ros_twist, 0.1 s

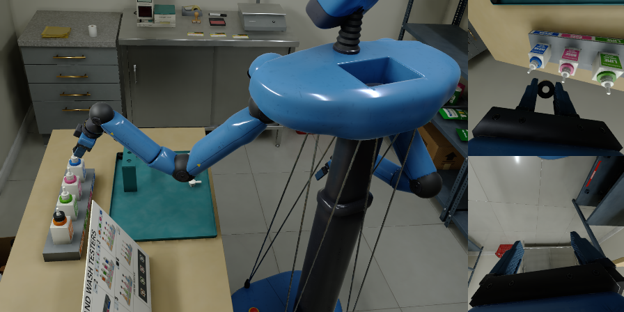R 211 -215 18, 52 0 -85, 0 100 0, 94. L 418 738 234, 46 31 -83, -83 49 -28, 33. Base. Camera -945 868 1160, 72 -39 -58, -43 -90 7

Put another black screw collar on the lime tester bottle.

right_twist: {linear: {x: 0.000, y: 0.000, z: 0.000}, angular: {x: 0.00, y: 0.00, z: 0.00}}
right_gripper: {position: 0.094}
left_twist: {linear: {x: -0.086, y: 0.094, z: -0.023}, angular: {x: -0.64, y: -0.16, z: 1.18}}
left_gripper: {position: 0.000}
cmd_vel: {linear: {x: 0.000, y: 0.000}, angular: {z: 0.00}}
